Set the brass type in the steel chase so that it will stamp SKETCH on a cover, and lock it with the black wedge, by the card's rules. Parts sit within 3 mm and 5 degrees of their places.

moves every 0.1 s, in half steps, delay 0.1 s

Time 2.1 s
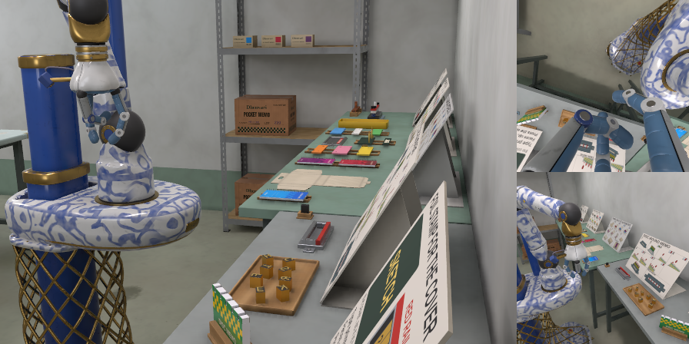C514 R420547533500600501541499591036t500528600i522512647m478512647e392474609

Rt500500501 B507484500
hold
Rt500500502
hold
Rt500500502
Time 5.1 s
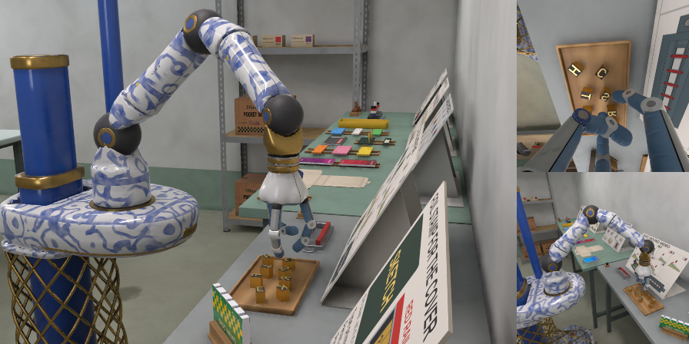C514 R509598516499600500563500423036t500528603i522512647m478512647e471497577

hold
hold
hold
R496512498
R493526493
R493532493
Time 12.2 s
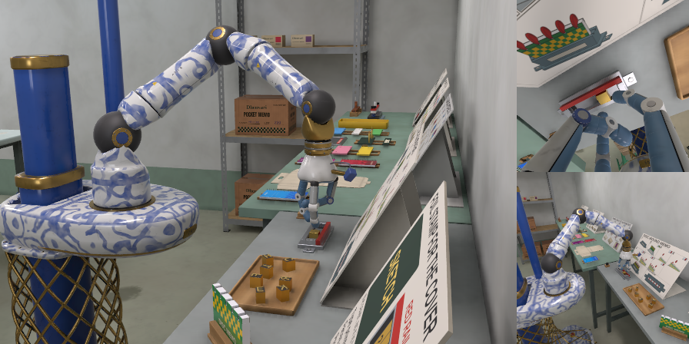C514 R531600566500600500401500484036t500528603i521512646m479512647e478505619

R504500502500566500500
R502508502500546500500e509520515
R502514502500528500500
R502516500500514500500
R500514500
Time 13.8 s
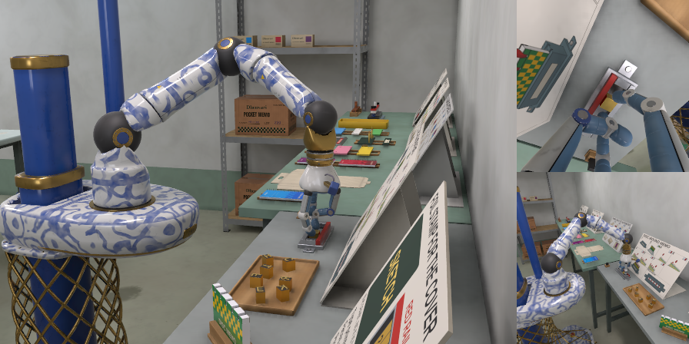C514 R531607567500600500404500530036t500528603i521512646m479512647e482512623

R500510502
R498508500
R498504500
R500502500
hold
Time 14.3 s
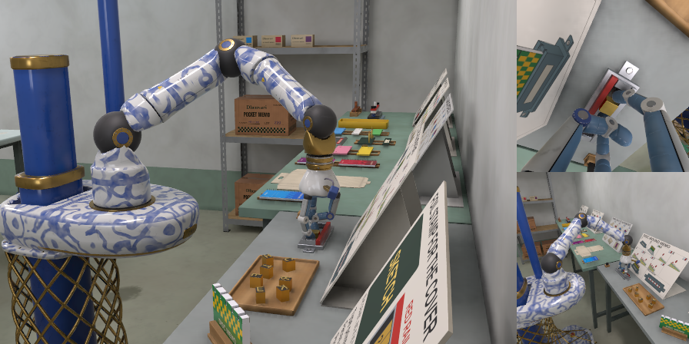C514 R531609567500600500404500530036t500528603i521512646m479512647e482513623

hold
Ri495497500m505498500
hold
Rm504498500
Rm503498500
Ri496498499m505497499
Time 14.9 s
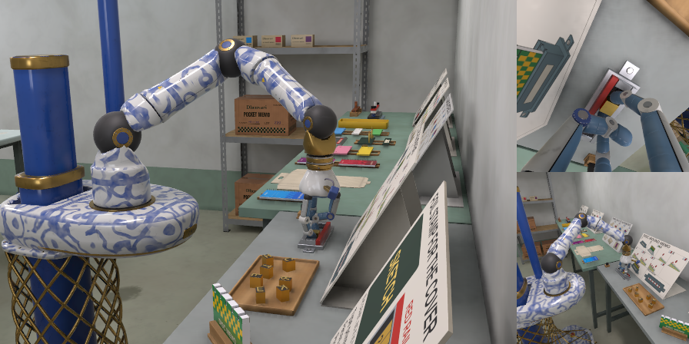C514 R531609567500600500404500529031t500528603i518510647m481511647e483513623

Ri494497499m507496499
Ri493497499m508496498
Ri492497498m509496497
Ri491497497m510496495
Ri490498495m510496494
hold
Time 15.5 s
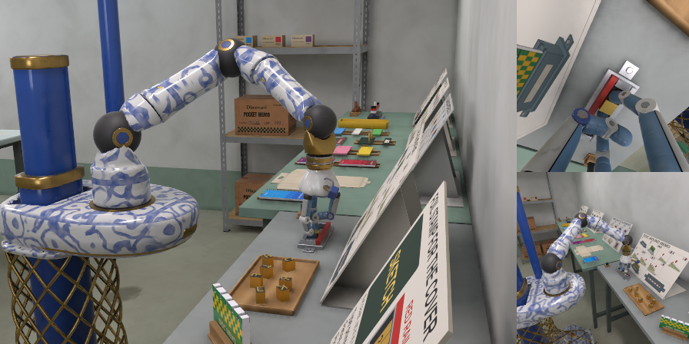C514 R531608567500600500404500529029t500528603i518509648m483509648e482513623

hold
R500490500
R500480500
R500470500
R502466498
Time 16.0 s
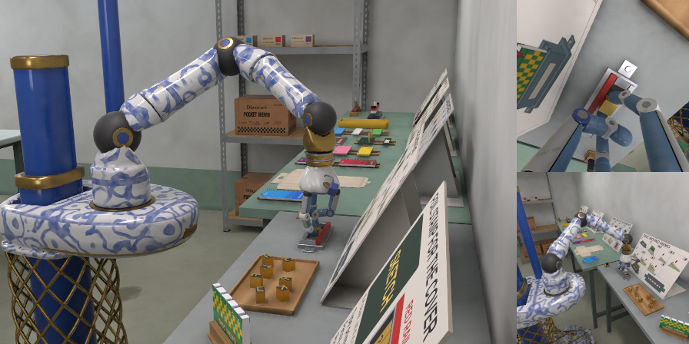C514 R531606567500600500404500529029t500528603i517509647m483508646e482512623

R500470498
R498476500
R490486503
R477494506
R457498513
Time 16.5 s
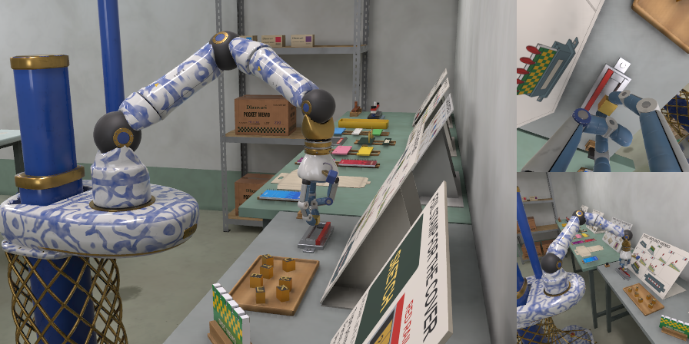C514 R530600567500600500404500529028t500528603i517509647m483507646e479509623

R438498519e466472527
R430500520e462470529
R432502521e462472523
R447518514
R467534509
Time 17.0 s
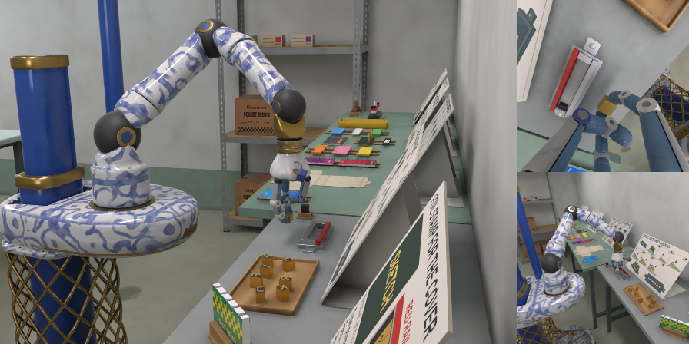C514 R514601572500600500404500530028t500528603i517509647m483507646e470501629

R486542505
R496540502
R498524500
hold
hold
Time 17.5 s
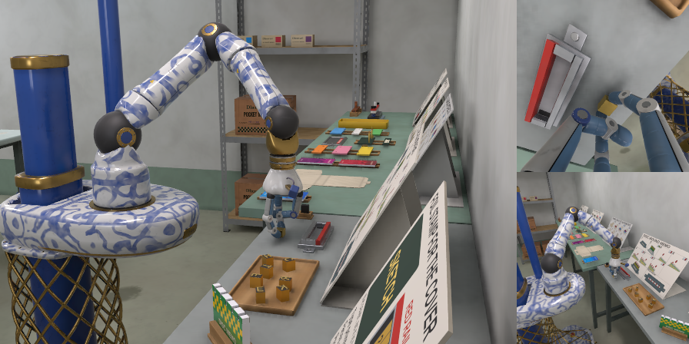C514 R511609573500600500404500529028t500528603i517509647m483507646e472503630

hold
R500500498
R500504500
R500506500
R500506500
R500506500
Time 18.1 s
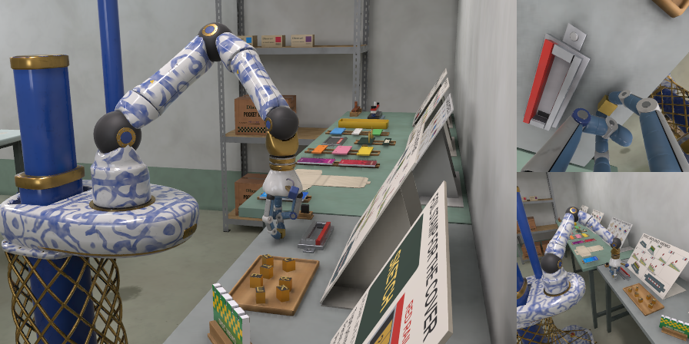C514 R511610573500600500404500529028t500528603i517509647m483507646e472503629

R500504500
R500504500
hold
hold
hold
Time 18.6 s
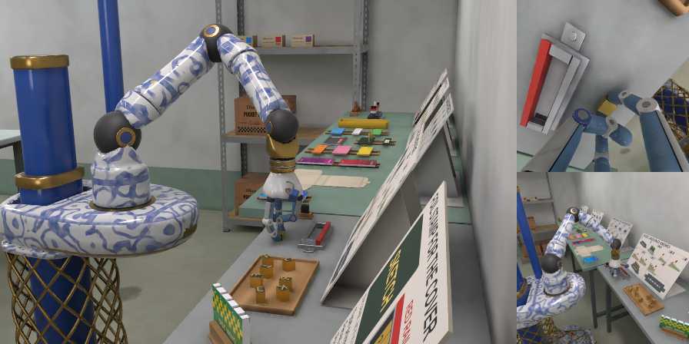C514 R511611573500600500404500529028t500528603i517509646m482507646e473504629

Ri510506500m490506500
Ri509505498m491505498
hold
Ri505503500m495503500
Ri500501502m500502502
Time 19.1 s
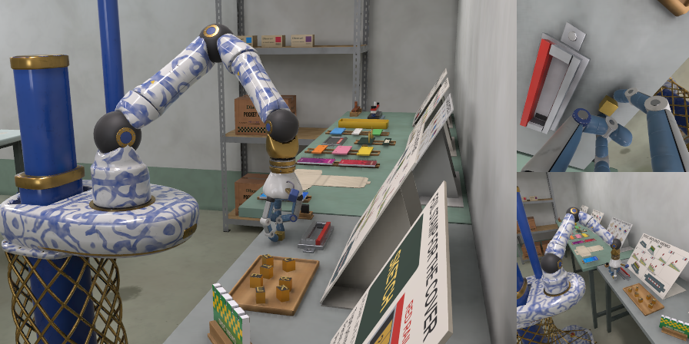C514 R511611573500600500404500529040t500528603i525513645m475512644e473504629

Ri498500502m502501502
hold
Rm503500501
hold
hold
Ri498499500m502499500
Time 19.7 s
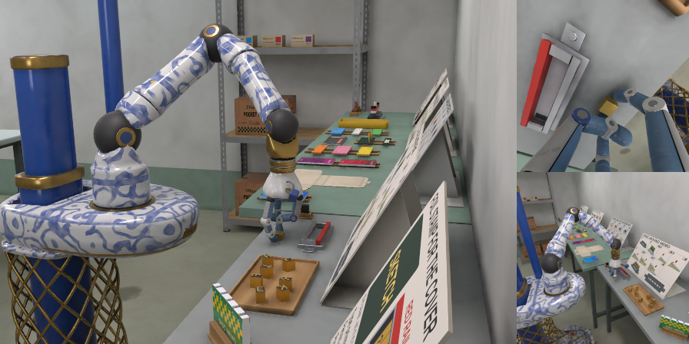C514 R511611573500600500404500529039t500528603i524513647m477513647e473504629

Rm503498500
Rm502499500
hold
hold
hold
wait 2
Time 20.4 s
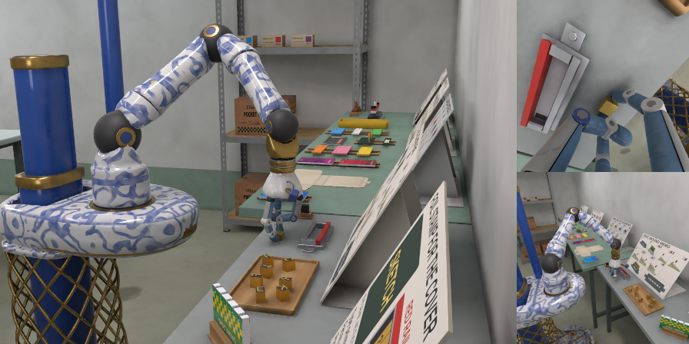C514 R511611573500600500404500529036t500528603i522512647m479512647e473504629

hold
R500488500
R500476500
R500464500500498500500
R500458500500494502500
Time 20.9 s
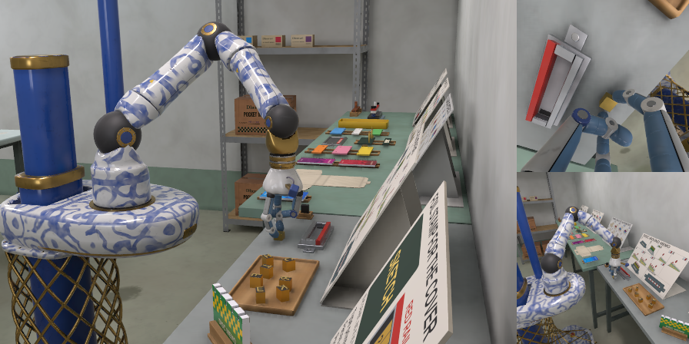C514 R511608573500600500404500529036t500528603i522512647m479512647e472503629

R500460502502482506500
R500470504503468512500
R502484504503452518500
R502496506500438524500e516516499
R501500508496430526500
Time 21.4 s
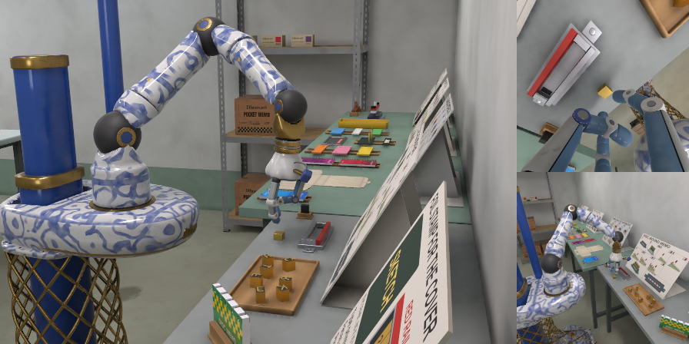C514 R511600574490599500401490501036t500528603i522512647m479512647e469500628

R499502508494428526500
R499502510490428525500
R499500510488428525500
R499500514484428523500
R497500512480428518500
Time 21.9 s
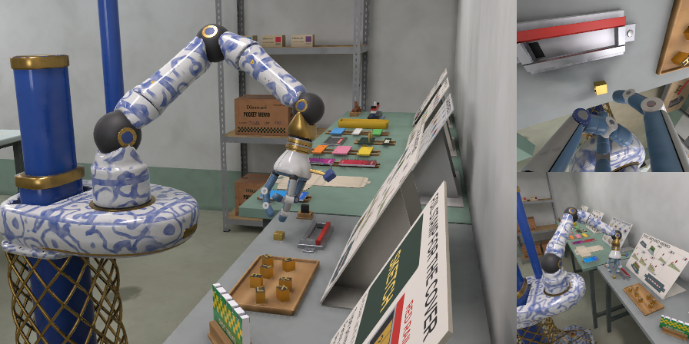C514 R510600576473594479426466442036t500528603i522512647m479512647e471504633

R497502512481434514500
R497504510483444513500
R498522506485460507500e485518539
R498542504490476503500e499528532
R500550502496488502500e513530517
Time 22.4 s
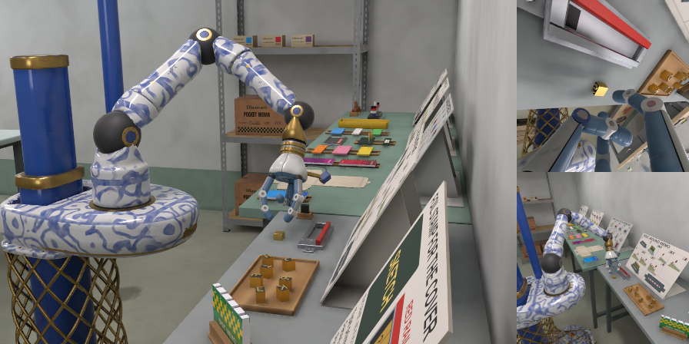C514 R510604577480586453466449421036t500528603i522512647m479512647e465506644

R500548500
R498530500
hold
R500500500
hold
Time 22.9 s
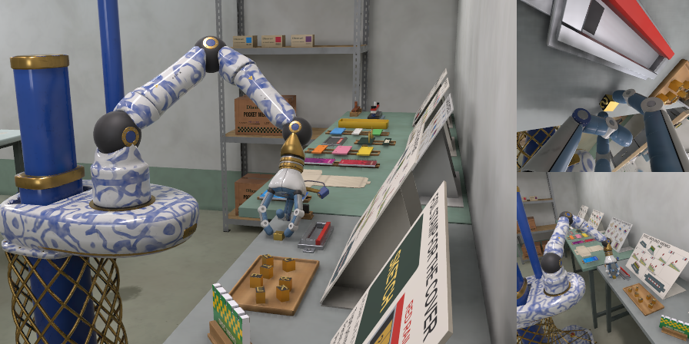C514 R510612577481585451469448420036t500528603i522512647m479512647e467511646

hold
R500504500
R500506500
R500506500
hold
hold
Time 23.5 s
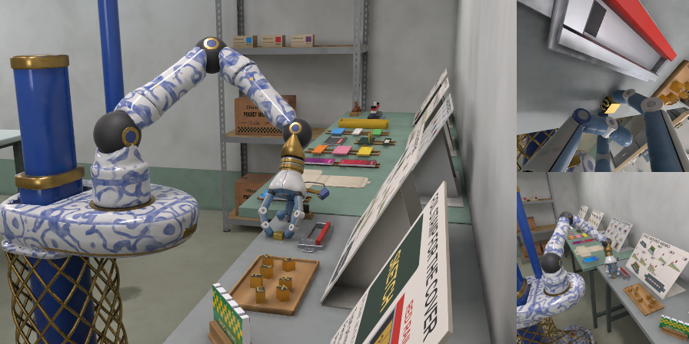C514 R510612577481585452469448420036t500528603i522512647m479512647e468512646

hold
Ri493496500m506496500
hold
Rm505497500
Ri494496499m506496499
Ri492495498m508495498
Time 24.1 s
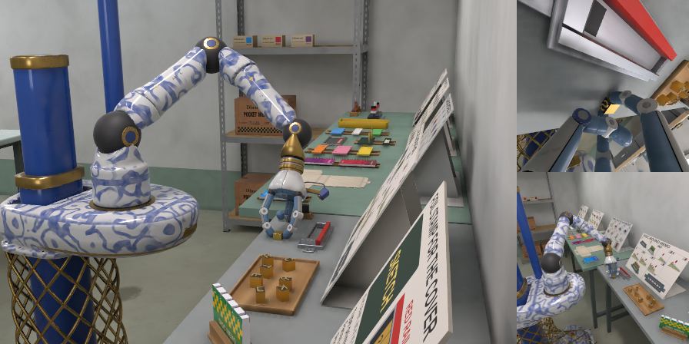C514 R510612577481585451469448420030t500528603i518510647m482510647e468512646

Ri490494497m510494497
R500502500i489493496m511493495
Ri488493494m512493493
Ri487494493
Ri488495493m512496493
Ri488497493m513499493
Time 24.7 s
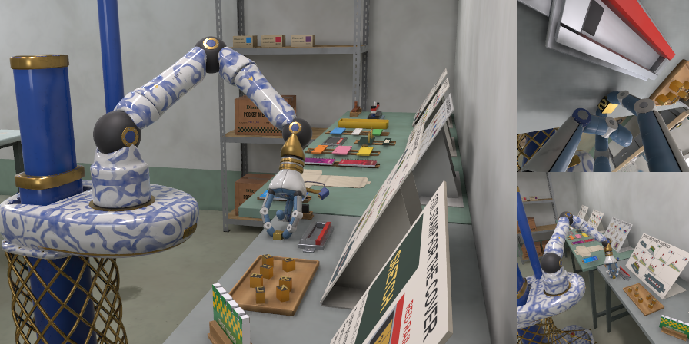C514 R510612577481585451469448421026t500528603i516508647m484506647e468512646

Ri488499493m514501493
R500500500i487500493m515503494
R500490500
R500476500
R500460500
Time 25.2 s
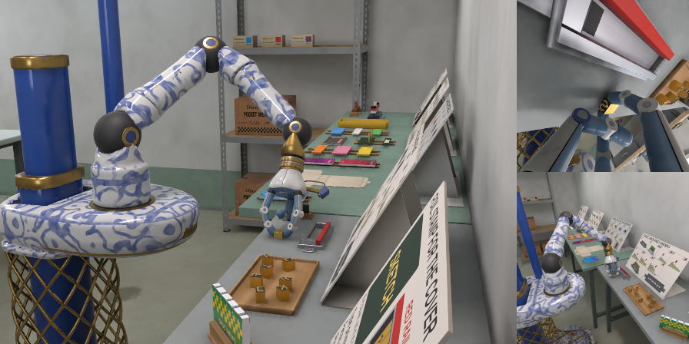C514 R510611577481585452469448420027t500528603i517509646m486509645e468511646

R500452500
R500456498
R500466500
R500482498504500498500
R498494498510500495500
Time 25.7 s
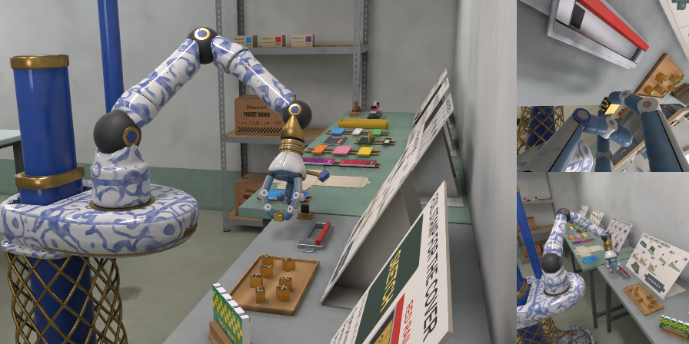C514 R510601577481586452469448420027t500528603i517509646m486509645e463506645

R496498494523500492500
R495496494535498489500
R493496491545498486500
R493498491552498482500
R493498489554498480500
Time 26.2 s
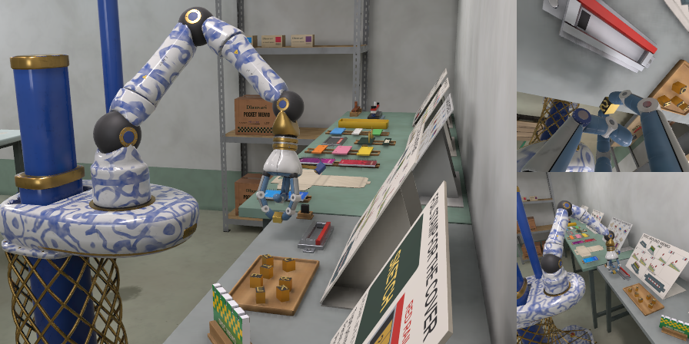C514 R509601577489596474466472410027t500528603i517509646m486510645e461493630

R493496489554496480500
R493496489554496482500
R493498489554498482500
R493500489556498482500
R493502489556498482500
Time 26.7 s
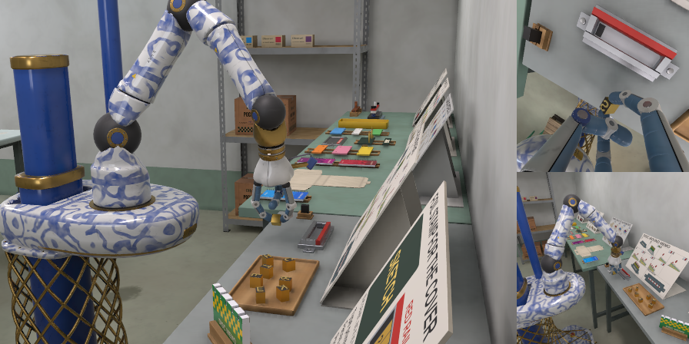C514 R508601576507598521468522408027t500528603i517509646m486510645e459484602

R495502490556496482500e539534421
R495502492556496482500e543544421
R495504492551498484500
R495506492543498485500
R494516496533498491500
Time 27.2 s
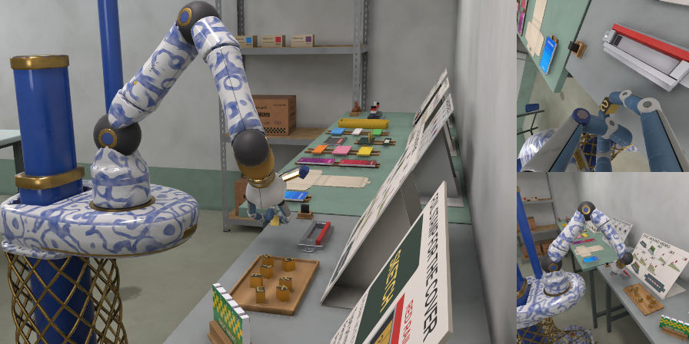C514 R507601575520572566478569431028t500528603i517509646m486510645e467493581

R496528498520500496500
R498532500510500497500
R498530500
R500518500
hold
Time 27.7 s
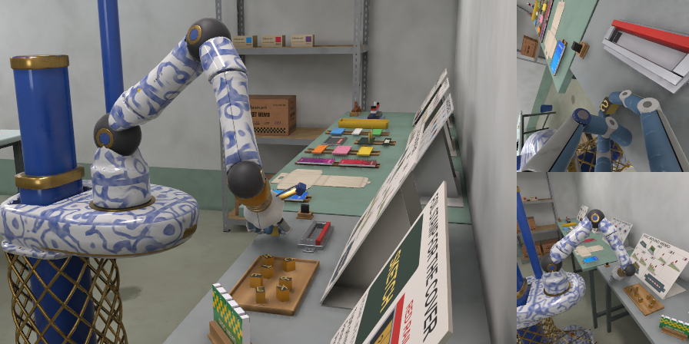C514 R506607575523562575482578441028t500528603i517509646m486510645e473502571

hold
hold
hold
R500504500
R500506500
R500506500
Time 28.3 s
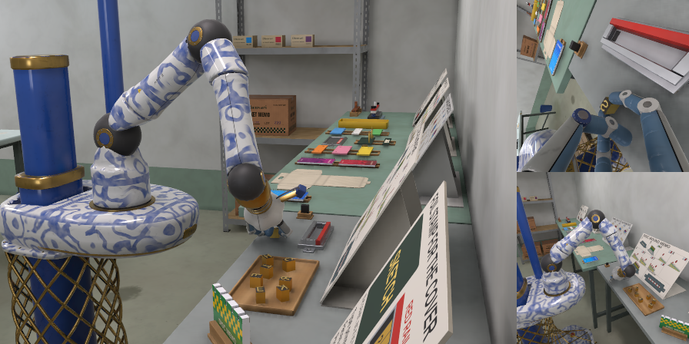C514 R506608575523562575482578440028t500528603i517509646m486510645e474503571

R498506500
R498506500
R500500500
hold
hold
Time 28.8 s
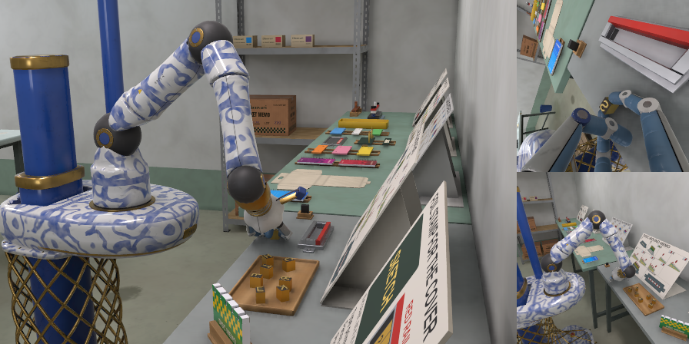C514 R506609575523562575482578440027t500528603i517509646m486510645e474503571

hold
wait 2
Ri500500501m499500501
Ri510506499m490506499
Ri508505498m492505498
Ri508505498m492506498
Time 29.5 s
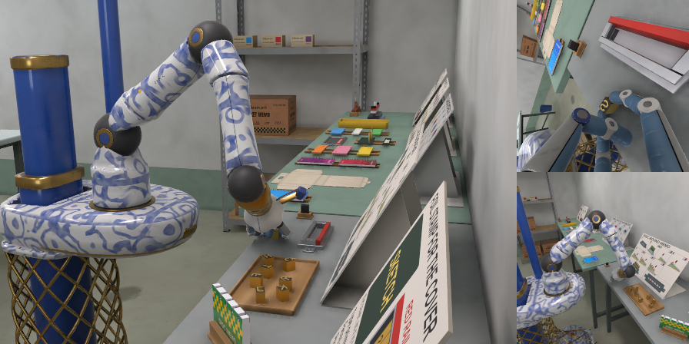C514 R506609575523562575482578440030t500528603i519510646m483510646e474503571

Ri503502501m495503501
Ri499500502m498500502
Rm500498502
Ri497499501m502498501
hold
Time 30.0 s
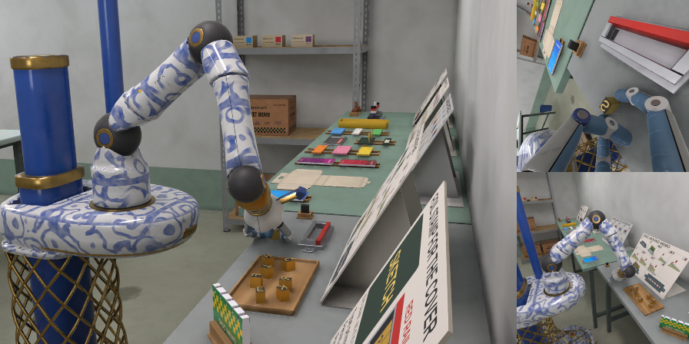C514 R506609575523562575482578440041t500528603i525514646m476515646e474503571

hold
Ri498499500m502499501
Ri498499500
hold
Rm501499500
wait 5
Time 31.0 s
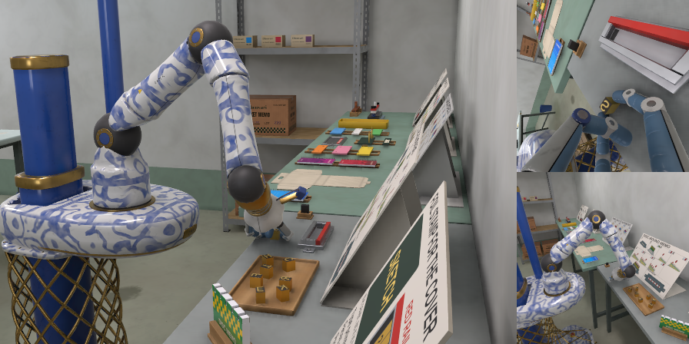C514 R506609575523562575482578440036t500528603i522512646m479512647e474503571

R500492500
R500484500
R500474500
R500470502496500502500
R500472502488500505500
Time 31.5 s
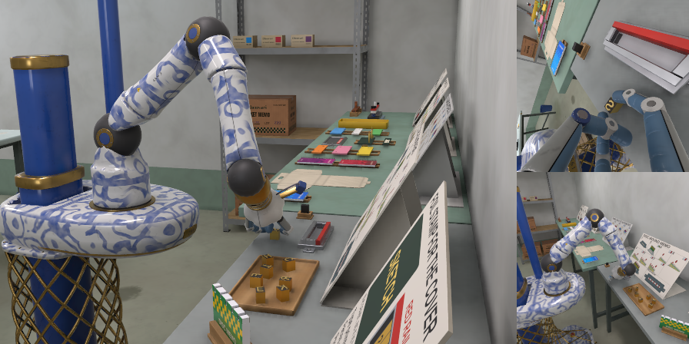C514 R506606575523562575482578440036t500528603i522512646m479512647e473501572

R500478504477500506500
R502486506465498509500
R503492508457498513500
R503494508451498514500
R503496508447498516500
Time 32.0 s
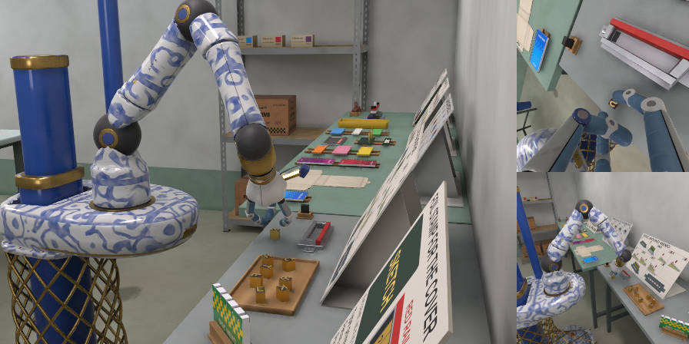C514 R506602575516583554477556421036t500528603i522512646m479512647e466491584

R503496510447498516500
R503498510447498514500
R503500508451498512500
R503500508457500511500e492502574
R504502506469500508500
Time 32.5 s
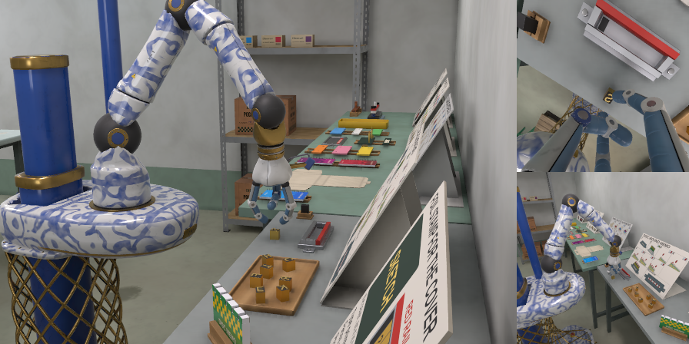C514 R507602576504599513473513405036t500528603i522512646m479512647e458484603

R502502504479498506500
hold
hold
hold
R500512502
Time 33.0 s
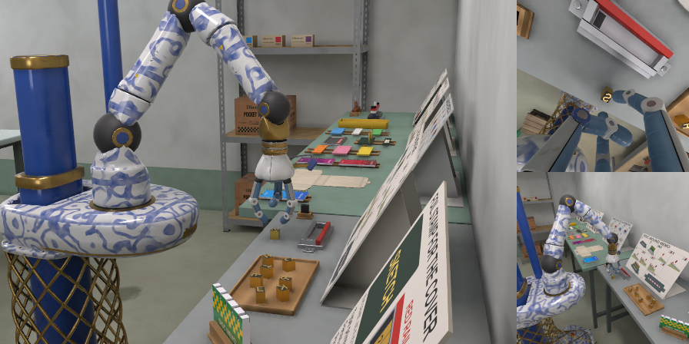C514 R507602576500600500474500404036t500528603i522512646m479512647e458485612

R500524502
R500528500498498500500
R498524500
R498518502500500500500
R500512500
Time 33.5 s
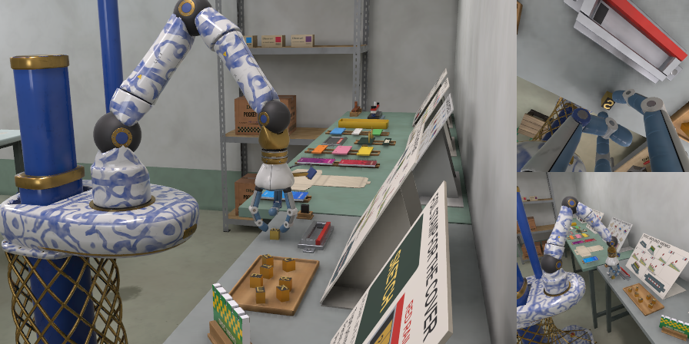C514 R507608577500600499475499403036t500528603i522512646m479512647e461487612

R502508498
hold
R500500500
hold
Ri495497500m505497500
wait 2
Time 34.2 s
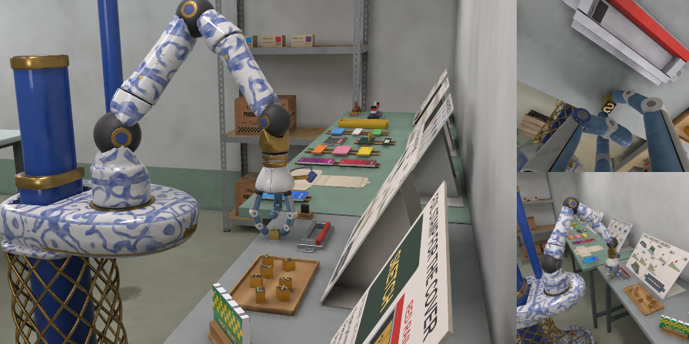C514 R507609576500600500474500403036t500528603i521512646m479512647e462488612

hold
Ri498499500m502499499
Ri497499500
Ri496499500m503499498
Ri495499499m504499498
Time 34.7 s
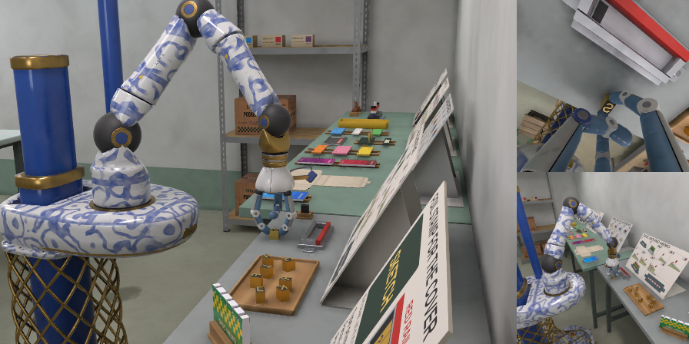C514 R507609576500600500474500403029t500528603i517510647m483510647e462488612

Ri495499498
Ri495499497m505500498
hold
hold
R500488500
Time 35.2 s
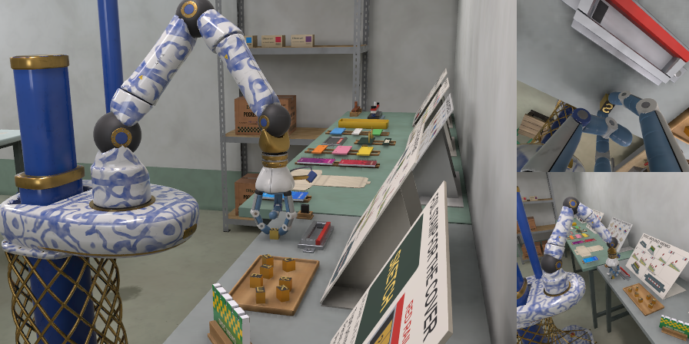C514 R507609577500600500474500403028t500528603i516509646m483509646e462488612

R500476500
R502464498
R511458493
R532462482500502500500
R555472470
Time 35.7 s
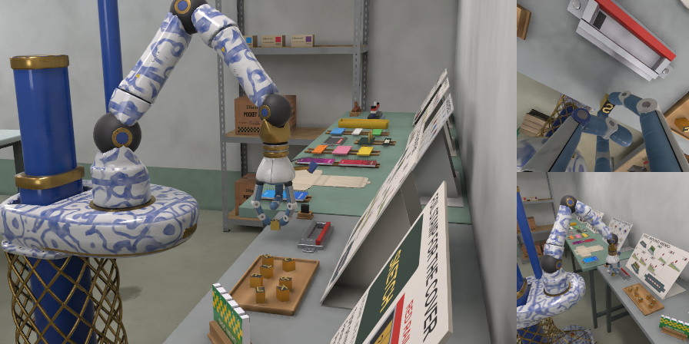C514 R508602576500600500474500403028t500528603i516509646m483510646e459486612

R573486460500504500500
R582496454500504500500
R567506463500504500500
R542514477
R519516489
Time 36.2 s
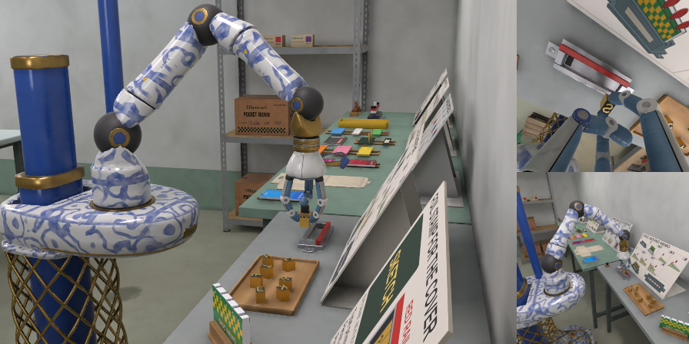C514 R525599566499600500471499404028t500528603i516509646m483510646e470494608

R506516495
hold
R500502500500500498500
hold
hold
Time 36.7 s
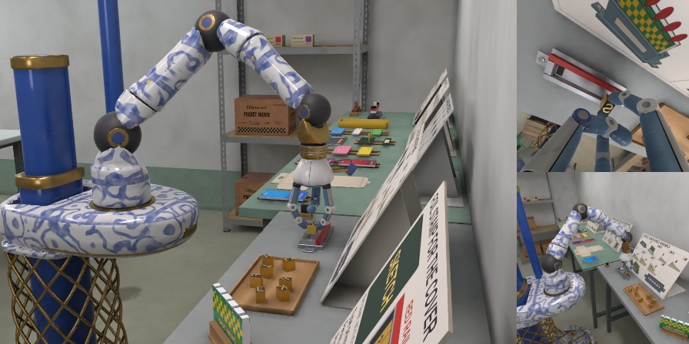C514 R528602565499600500471500404028t500528603i516509646m483510646e473497607

R500500500
R500502500500502502500
R502504498500504502500
R502506498
R500506500
R498506500
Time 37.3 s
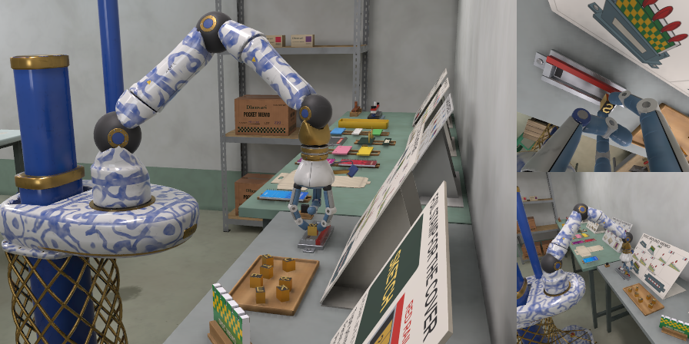C514 R528603564499600500469500405028t500528603i516509646m483510646e474497607

R500506500
R500506498
R498504498
R498506498
R498506498
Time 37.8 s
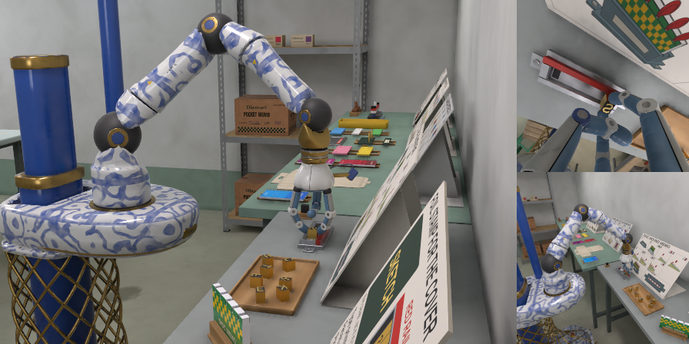C514 R528605564499600500469499405028t500528603i516509646m483510646e475498607

R500506498
R500504498
hold
hold
hold
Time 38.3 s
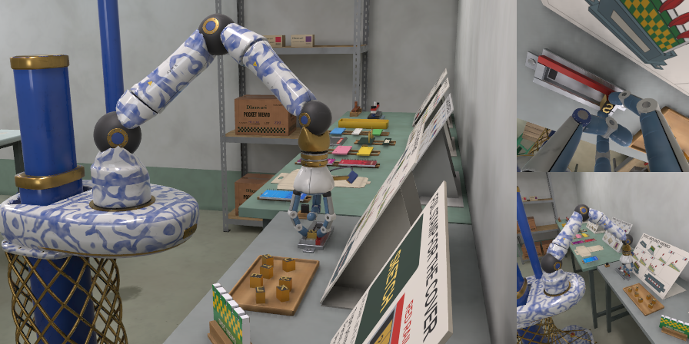C514 R528606564499600500469500405028t500528603i516509646m483510646e476499607

hold
Ri506503500m496502500
Ri510506500m493504500
Ri510506499m491505500
Ri506503500m496503500
Ri499500501m500500501
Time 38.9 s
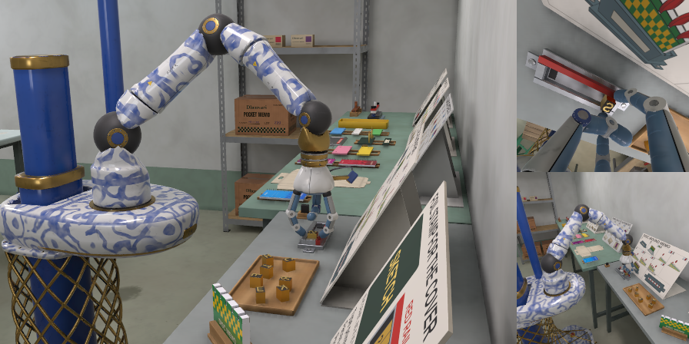C514 R528606564499600500469500405038t500528603i524513646m478513646e476499607

Ri496498501m503499500
hold
Rm502499500
hold
hold
